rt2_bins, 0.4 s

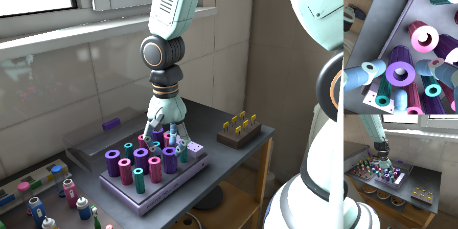R 344 58 874, -1 0 -100, 100 4 -1, 42, tips 0 -29 146, 25 14 146, -25 14 146. Base. Camera -95 445 1272, 66 -60 -46, -69 -72 -5

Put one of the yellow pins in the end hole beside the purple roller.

0 132 75 140 128 129 128 190 128 131 127 124 126 127 132 126 127 128 128 128
